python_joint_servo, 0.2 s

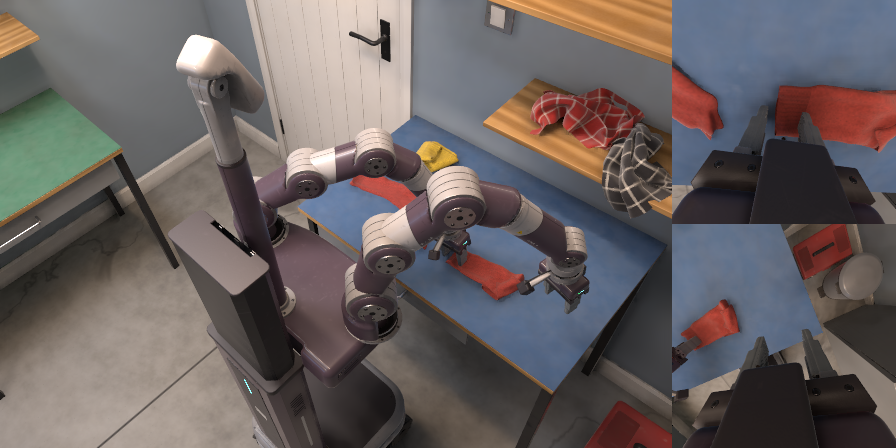R joints 44 14 19 100 10 37 -36, 378 -464 972, 20 -5 -98, -27 -96 -1, 50. L joints -42 58 4 86 -10 22 51, 442 -140 779, 17 -7 -98, -1 -100 7, 45. Torso joints 661. Base. Camera -384 -659 2066, 41 51 -76, 70 -71 -9
right.servo_j([0.770, 0.246, 0.339, 1.737, 0.179, 0.641, -0.633])
right.gripper.move(0.050)
left.servo_j([-0.739, 1.020, 0.066, 1.501, -0.177, 0.385, 0.896])
left.gripper.move(0.045)
torso.move(0.661)
base.move(0.000, 0.000, 0.000)

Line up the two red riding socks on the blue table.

left.servo_j([-0.738, 1.023, 0.066, 1.498, -0.176, 0.385, 0.895])
